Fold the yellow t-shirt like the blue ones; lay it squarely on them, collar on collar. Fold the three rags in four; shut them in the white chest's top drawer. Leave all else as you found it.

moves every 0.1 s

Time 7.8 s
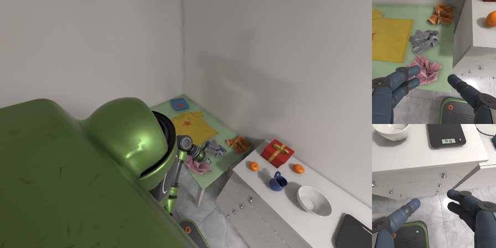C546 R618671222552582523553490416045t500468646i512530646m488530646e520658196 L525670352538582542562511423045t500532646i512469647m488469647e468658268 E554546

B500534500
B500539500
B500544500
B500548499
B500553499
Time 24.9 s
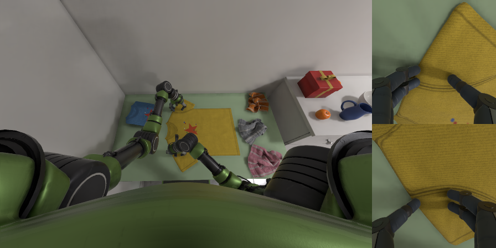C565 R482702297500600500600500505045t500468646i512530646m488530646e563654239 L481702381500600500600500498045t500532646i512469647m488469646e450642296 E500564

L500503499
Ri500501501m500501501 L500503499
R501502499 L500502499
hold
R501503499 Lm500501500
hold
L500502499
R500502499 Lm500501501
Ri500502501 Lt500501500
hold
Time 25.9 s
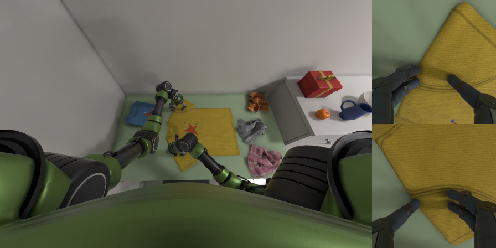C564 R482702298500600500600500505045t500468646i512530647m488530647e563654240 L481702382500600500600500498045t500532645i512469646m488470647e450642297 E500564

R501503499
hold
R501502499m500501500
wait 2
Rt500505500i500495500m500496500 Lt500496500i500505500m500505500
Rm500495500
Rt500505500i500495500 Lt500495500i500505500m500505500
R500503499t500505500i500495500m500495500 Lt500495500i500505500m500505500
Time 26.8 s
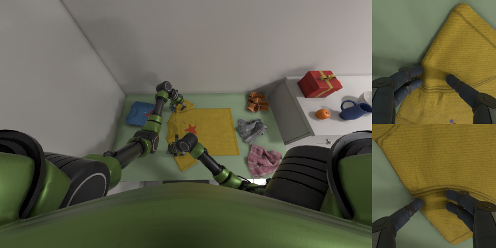C564 R482702297500600500600500505037t500473646i512526647m488526646e563654240 L481702382500600500600500498037t500528645i512474646m488474647e450642297 E500564

Rt500505500i500495500m500495500 Li500505500m500505500
R500502499t500505500i500495500 Lt500495500i500505500m500505500
Rt500505500i500495500m500496500 Lt500496500i500505500m500505500
Rt500505500i500496500m500496500 Lt500496500i500505500m500505500
Rt500505500i500496500m500496500 Lt500496500i500505500m500504500
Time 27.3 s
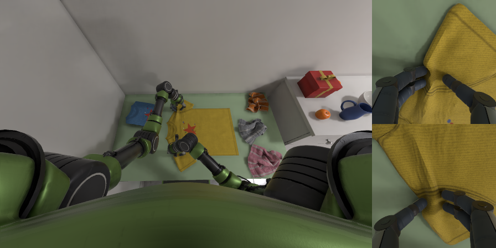C564 R482702297500600500600500505023t500480645i512521646m488521646e563654240 L482702382500600500600500498024t500522645i512481646m488481646e450642297 E500564

Rt500505500i500496500m500496500 Lt500496500i500505500m500504500
Rt500505500i500496500m500496500 L499503498t500496500i500505500m500504500
R500503499t500505500i500496500m500496500 Lt500496500i500505500m500504500
Rt500505500i500496500 Lt500496500i500505500m500504500
Rt500505500i500496501m500496501 L499502499i500505500m500504500
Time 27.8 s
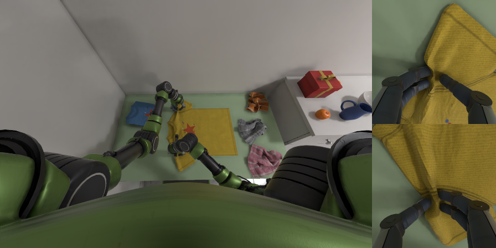C564 R482702298500600500600500505011t500488645i512515646m488516646e563654240 L481702382500600500600500498013t500517645i512488647m488486646e450642297 E500564

R501502499t500505500 Lt500496501i500505500m500504501
Rt500505500i500496500m500496500 Li500505500m500504501
Rt500505500i500495500m500495500 Lt500496500i500505500m500504500
Rt500505500i500495500 L500503498t500495500i500505500m500505500
Rt500505500m500496500 Lt500495500i500505500m500505500
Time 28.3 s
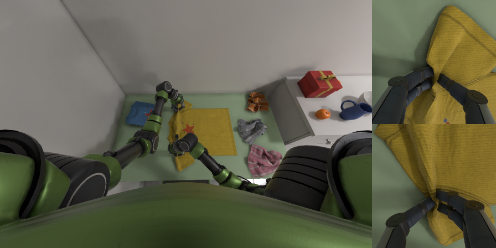C564 R482702298500600500600500505000t500493646i512511647m488511647e563654240 L482702382500600500600500498002t500512645i512494647m488492646e450642297 E500564

Rt500505500i500495500m500495500 Lt500495500i500506500m500505500
Rt500501500i500494500m500495500 Lt500499500m500505500
Ri500499499m500494499 L499503498t500500499m500506500
R500503499i500499499m500493499 Li500503499m500506500
R500502499t500501499m500493499 Lt500486494i500512494m500509495
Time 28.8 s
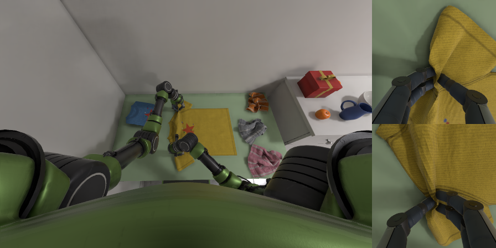C564 R482702298500600500600500505000t500493647i512511647m488508647e563654240 L481702382500600500600500498000t500513646i512496648m488497647e450642297 E500564

Rt500508497i500494498m500494498 Lt500474486i500521488m500517489
Rt500521488i500484493m500485492 L500502499t500465478i500527483m500523484
R500503498t500532479i500475487m500477486
Rt500533476i500473485m500474484 L499502499t500468480
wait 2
Ri500475486
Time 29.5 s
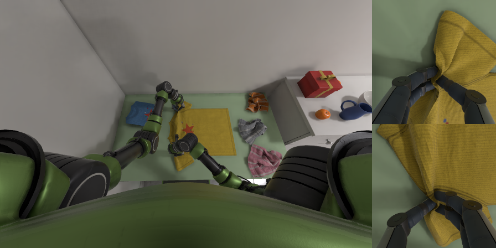C564 R482702298500600500600500505000t500496645i512508646m488506646e563654240 L481702382500600500600500498000t500510644i512498646m488498645e450642297 E500564

R500502499
R500503499 L500503499
hold
hold
L499502499
hold
hold
hold
L500503498
R500502499
hold
L499502499
hold
hold
hold
R500503499 L499503499
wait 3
R501502499
hold
L500502498
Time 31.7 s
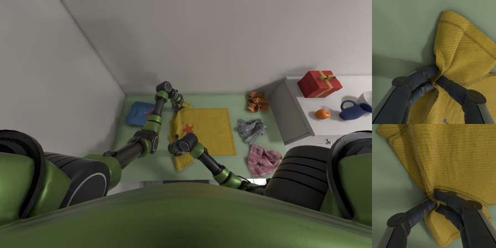C564 R482702298500600500600500505000t500496645i512508646m488506646e563654240 L482702382500600500600500498000t500510644i512498646m488498645e450642297 E500564

R500503498
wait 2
R501498499 L499498498
R501493499 L499493498
R501485499 L499484498
R500477499t500531478 L500476498
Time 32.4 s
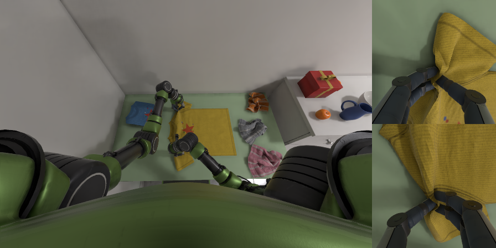C565 R483700297500600500600500505000t500496645i512508646m488506646e563654239 L481700381500600500600500498000t500509644i512498646m488498645e450642296 E500564

R500470500 L500469498m500523486
R500466500500499501500 L500466499499500499500
R500464500500499502500 L499463499499500498500
R499463499501500503500 L499462500499500497500
R499463499501500503500 L498463499
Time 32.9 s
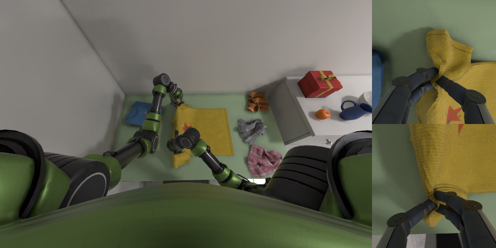C565 R483685297498600500600502505000t500496645i512508646m488506646e561654241 L481685381502600500600498498000t500509644i512498646m488498645e449642297 E500564

R499463499501500503500 L498463499500501497500
R499463499500500503500 L498463499500501497500
R499463499500500503500 L498463500499500497500
R498463499501500503500 L498463500499500497500
R498464499501499504500 L498463500499500497500
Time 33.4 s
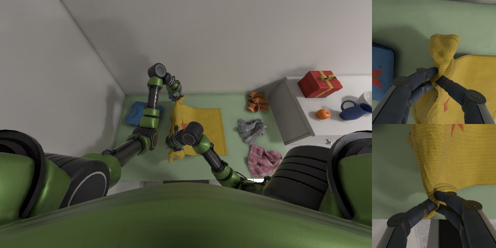C565 R482670298493600501600507505000t500496645i512508646m488506646e558655244 L481670381506600499600494497000t500509644i512498646m488498645e449640300 E500564

R497464499501499504500 L497463499500500497500
R497464499500499504500 L497463499501500497500
R496465499499499504500 L496464498503499496500
R495465499498498504500 L494465498504498495500
R493465499497498505500 L491465498506497495500
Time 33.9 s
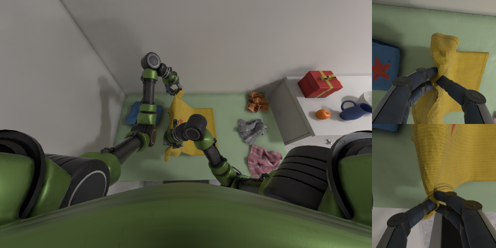C565 R480653297486599501599514507000t500496645i512508646m488506646e551655250 L479652381512599502599488498000t500509644i512498646m488498645e447638303 E500564

R491465499497497505500 L489465499507497495500
R488466499497497505500 L487465498507497495500
R486466499497497505500 L486466498507497495500
R485466499496498505500 L484466498507496495500
R484466499496497505500 L483466498507496495500
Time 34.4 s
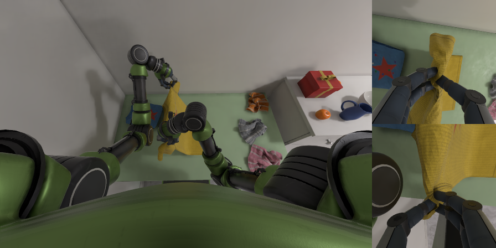C565 R475637297478598496597522510000t500496645i512508646m488506646e541654262 L473637381520597514598480501000t500509644i512498646m488498645e443638303 E500564

R483467499497497505500 L482466499507497495500
R483467499497497505500 L482467498507497495500
R482467498497497505500 L482467498507497495500
R483468498497498505500 L482468498507497495500
R483468498499499505500 L482468498509497495500
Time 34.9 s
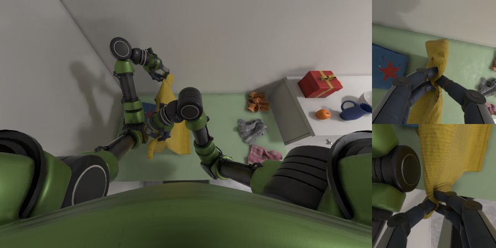C565 R468624297472596490595529513000t500496645i512508646m488506646e529649273 L466624380525594524596473504000t500509644i512498646m488498645e438636305 E500564

R483469498502500505500 L482469498511498495500
R482469498505500505500 L481469498512499496500
R481469497506500505500 L481469498512499496500
R481469498506501505500 L481470498512499496500
R480470498506501505500 L480470498513499496500
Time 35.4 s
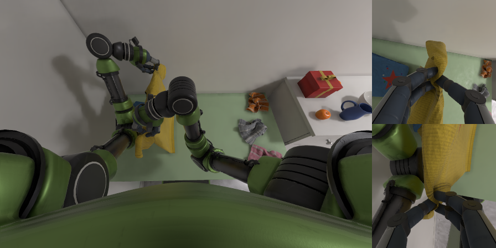C565 R458608297465593495592536515000t500496645i512508646m488506646e518643280 L457608380532585542594465500000t500509644i512498646m488498645e432635306 E500564

R480471498506501505500 L479471498513499497500
R479471497506501505500 L479471497513499497500
R479471497506501505500 L478472497513499497500
R478472497506501505500 L478472498513499496500
R479474498506501504500 L479475498512499497500
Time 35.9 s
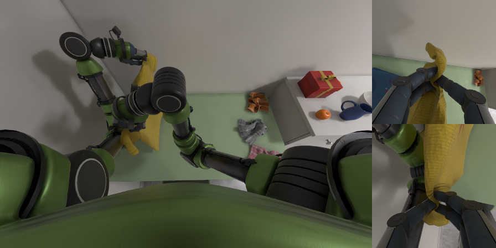C565 R448596297458591504590541517000t500496645i512508646m488506646e506635283 L447595380535573558592461494000t500509644i512498646m488498645e425634305 E500564

R482477498505501504500 L481478498510499497500
R486482498504501503500 L486483498508500498500
R490487498503501502500 L490487499506500498500
R495492498 L495492499504500499500
R499496498501500501500
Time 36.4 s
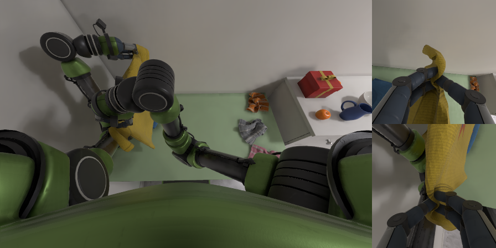C565 R441588297455589510589543518000t500496645i512508646m488506646e499630283 L440588380537565567590458490000t500509644i512499646m488498645e420634304 E500564

hold
hold
hold
hold
hold
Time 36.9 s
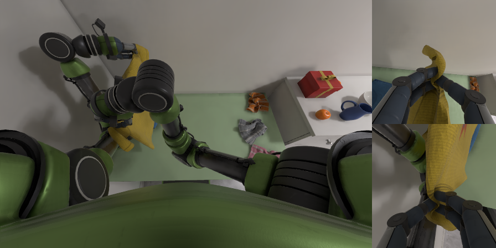C565 R441588297454588510588543518000t500496645i512508646m488506646e499630283 L440588380537564567590458490000t500509644i512499646m488498645e420634304 E500564

hold
hold
hold
hold
hold
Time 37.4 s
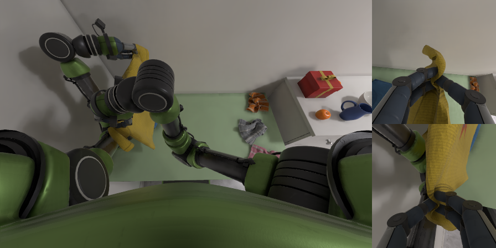C565 R441588297454588510588543518000t500496645i512508646m488506646e499630283 L440588380537564567590458490000t500509644i512499646m488498645e420634304 E500564

hold
hold
hold
hold
hold
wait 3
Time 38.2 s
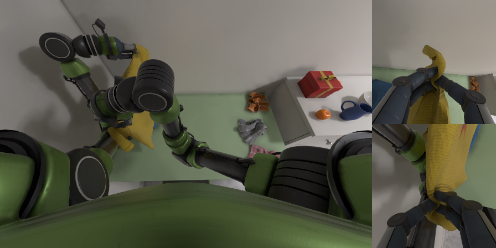C565 R441588297454588510588543518000t500496645i512508646m488506646e499630283 L440588380537564567590458490000t500509644i512499646m488498645e420634304 E500564

hold
hold
hold
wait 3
B501491500
B501476500
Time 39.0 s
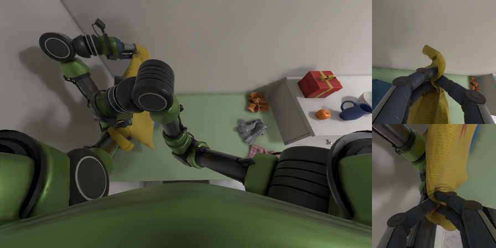C565 R442588297455589510588543518000t500496645i512508646m488506646e500630283 L440588380537564567590458490000t500509644i512499646m488498645e421634304 E500564

B500464501
B500464500
B500475500
hold
hold
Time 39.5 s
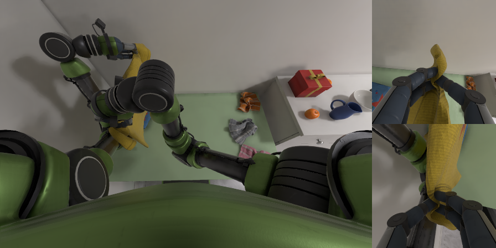C565 R440587297453588510588544518000t500496645i512508646m488506646e494630283 L439587380536565567591460490000t500509644i512499646m488498645e415634304 E500564

hold
hold
hold
hold
hold
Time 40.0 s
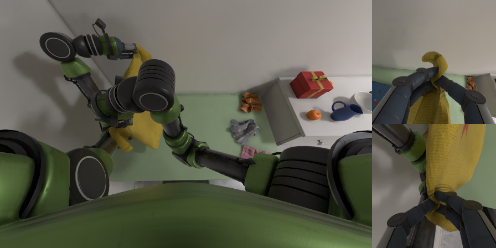C565 R442588297454588510588543518000t500496645i512508646m488506646e499630283 L440588380537564567590458490000t500509644i512499646m488498645e420634304 E500564

hold
hold
hold
hold
hold
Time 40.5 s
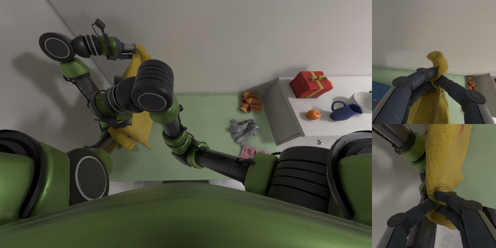C565 R441588297455589510588543518000t500496645i512508646m488506646e499630283 L440588380537564567590458490000t500509644i512499646m488498645e420634304 E500564

hold
hold
hold
hold
hold
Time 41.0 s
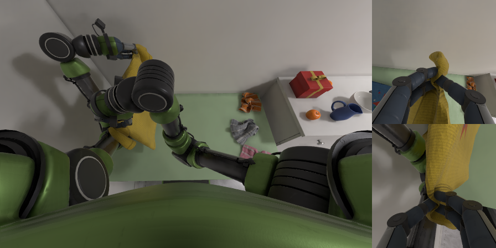C565 R441588297454588510588543518000t500496645i512508646m488506646e499630283 L440588380537564567590458490000t500509644i512499646m488498645e420634304 E500564

hold
hold
hold
hold
hold
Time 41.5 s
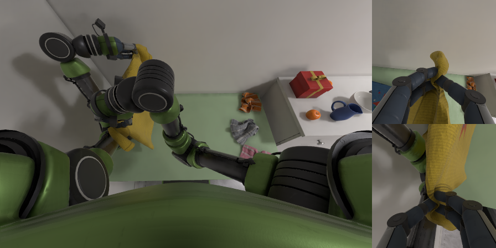C565 R441588297454588510588543518000t500496645i512508646m488506646e499630283 L440588380537564567590458490000t500509644i512499646m488498645e420634304 E500564

hold
hold
hold
hold
hold
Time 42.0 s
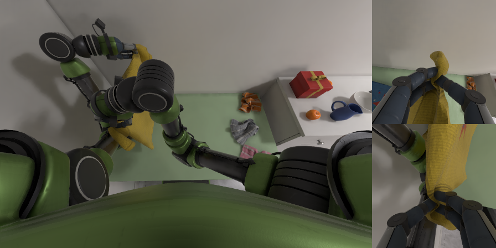C565 R441588297454588510588543518000t500496645i512508646m488506646e499630283 L440588380537564567590458490000t500509644i512499646m488498645e420634304 E500564

hold
hold
hold
hold
hold
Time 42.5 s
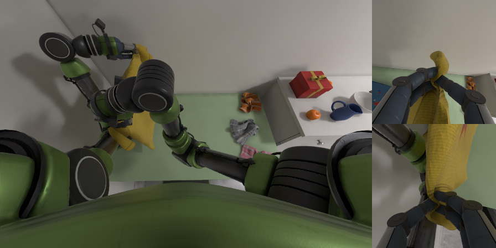C565 R441588297454588510588543518000t500496645i512508646m488506646e499630283 L440588380537564567590458490000t500509644i512499646m488498645e420634304 E500564

hold
hold
hold
hold
hold
R501504498499500499500 L501504498
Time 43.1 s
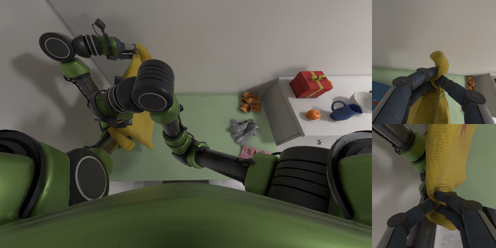C565 R441588297454588510588543518000t500496645i512508646m488506646e499630283 L440588380537564567590458490000t500509644i512499646m488498645e420634304 E500564

R502510498499501498500 L502509498501500500500
R503517498498501497500 L503517497502500499500
R505522498498501496500 L505523496503499499500
R508526498497502494500 L508527496504499499500
R510528498496502494500 L511529497
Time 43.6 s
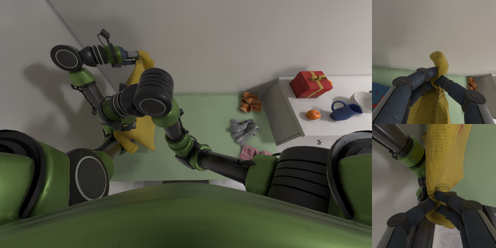C565 R443596296459591508591539515000t500496645i512508646m488506646e503634280 L441596379537562569590458489000t500509644i512499646m488498645e423640297 E500564

R513526498495500495500 L514526498499501501500
R517523499494497497500 L517522499493502502500
R522519500494495499500 L522517500487503504500
R527516501494494500500 L527515501484504505500
R532514500493493500500 L531513501482505505500
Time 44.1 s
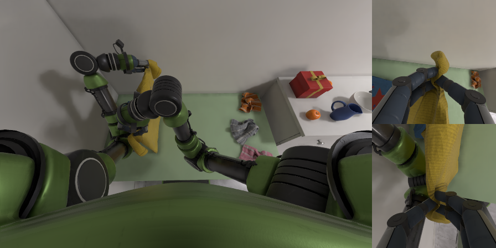C565 R450606296463593499592536516000t500496645i512508646m488506646e513640280 L449606379537571560591460491000t500509644i512499646m488498645e428641296 E500564

R534514500493493500500 L534512501482505505500
R535514500493493500500 L535511501481505506500
R535514500493494500500 L535512501482504506500
R533515499492496500500 L534514500485503506500
R531516499491499499500 L532515500488502506500
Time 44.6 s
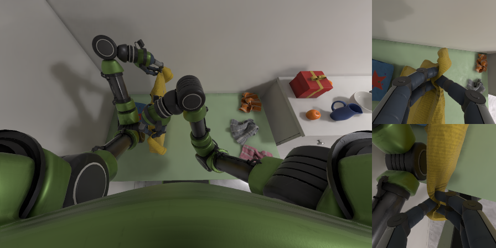C565 R465613297464592485590539520000t500496645i512508646m488506646e526646280 L463613379534587535594466495000t500509644i512499646m488498645e435636305 E500564

R530517499491501499500 L531516499491501506500
R530518500491502499500 L530516499493500506500
R529519500491503499500 L530518499494500506500
R529519500491503499500 L530518500494500507500
R529520500491503499500 L530519500494500507500
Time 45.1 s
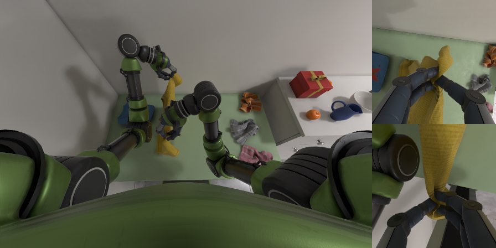C565 R478621297464589473591540512000t500496645i512508646m488506646e538651273 L476621379525594524597475498000t500509644i512499646m488498645e444635307 E500564

R528520500491503499500m500475486 L529519500494500507500
R528521500490503499500 L529520500494500506500
R527521499491504499500 L528519500494500506500
R527521499494504500500 L528520499494500508500
R527521499499505501500 L527520499495500509500
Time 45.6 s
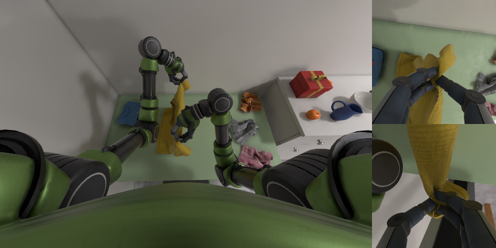C565 R490631297463585463592540501000t500496645i512508646m488506646e547654263 L489631380515598514599485500000t500509644i512498646m488498645e452634307 E500564

R527522499502505502500 L527521499496500511500
R525521498503505502500 L525520500497500510500
R516515498502504501500 L517514499499500507500
L508506499
R501502499 L501501499500500501500
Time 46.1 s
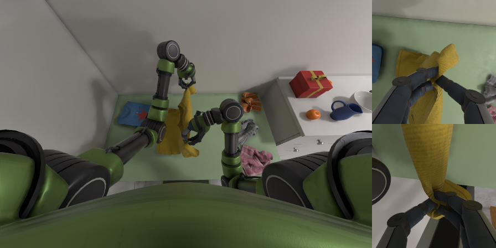C565 R499638297458585468590543496000t500496645i512508646m488506646e551655251 L498638380502599510600498500000t500509644i512498646m488498645e459633307 E500564

hold
hold
R500499499
hold
R500499498
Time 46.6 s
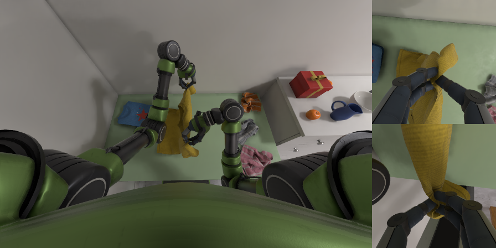C565 R499638297459585468590542496000t500496645i512508646m488506646e552655251 L498638380502600510600498500000t500509644i512498646m488498645e459633307 E500564

R500499498 L501499499
hold
hold
hold
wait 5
R509508499502502501500 L509507499499500504500
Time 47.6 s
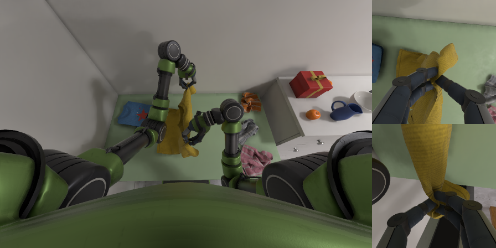C565 R499638297459585468590542496000t500496645i512508646m488506646e552655251 L498638380502600510600498500000t500509644i512498646m488498645e459633307 E500564

R518516498503504503500 L518516499498501508500
R524522498504506503500 L525522499497501511500
R526524498504506503500 L526523499497501511500
R525524498504506503500 L526523499497500511500
R524525498504506503500 L525524499497500511500
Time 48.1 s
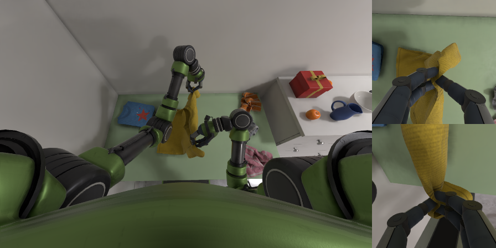C565 R509647297452585476588547491000t500496645i512508646m488506646e552654236 L507647380487599505599513499000t500509644i512499646m488498645e467631307 E500564

R523524498504505501500 L524524499497501511500
R523524499504505499500 L524523500498501510500
R522524499505503494500 L524524499499501508500
R522524499506501490500 L524524499500500506500
R521523498506500487500 L523525499501500504500
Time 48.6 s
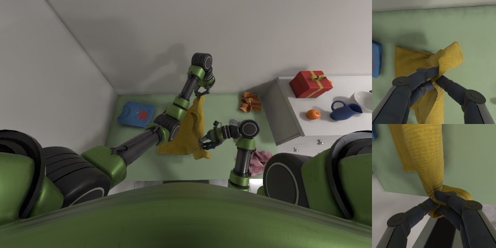C565 R519659297454588485589544489000t500496645i512508646m488506646e548652225 L518659380473596502596527497000t500509644i512499646m488498645e475626308 E500564

R521523498506500486500 L523524499502500504500
R521524499506500486500 L523524499502500504500
R521525499506500486500 L523524499501500504500
R521525499507500486500 L522525499501500504500
R521525498507500486500 L522525500501500504500
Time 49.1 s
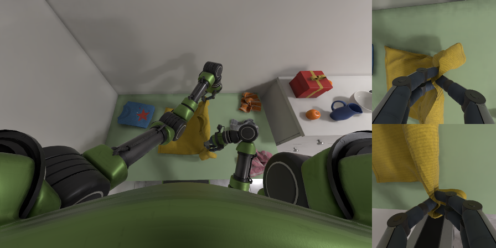C565 R529669297472596493596528492000t500496645i512508646m488506646e546650219 L528669380467594503594533498000t500509644i512499646m488498645e482622308 E500564

R520525498507500486500 L522526499501500504500
R520525498506500486500 L522525499502501503500
R519525499503500487500 L521525499504501501500
R519525499499501489500 L520525499506501498500
R519526500497501491500 L520525498507501496500
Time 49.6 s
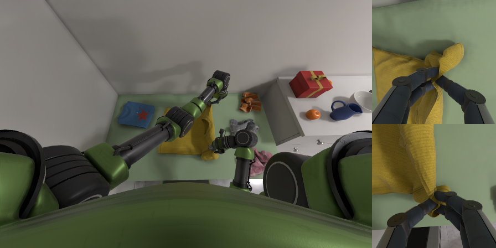C565 R539682297493600500600507493000t500496645i512508646m488506646e545648214 L538682380462592507592538499000t500509644i512499646m488498645e490615310 E500564

R519526500496500492500 L519525498508501495500
R519527500495500492500 L519526498508501495500
R519527500495500492500 L518526498508501496500
R517525500495500492500 L517524499508501496500
R514522500496500493500 L515521499507501496500
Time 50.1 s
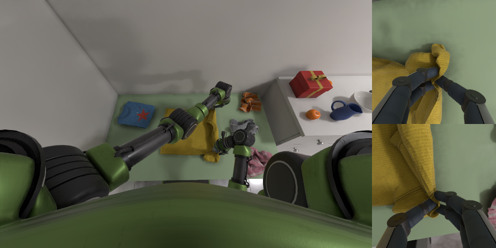C565 R549694298505600493600495493000t500496645i512508646m488506646e545649217 L547694380468593518595532501000t500509644i512499646m488498645e493614307 E500564

R511517500497500494500 L511516499506501496500
R507512499498500496500 L507511499504501497500
R504506499 L504506498
R501502499
R500500499500500499500
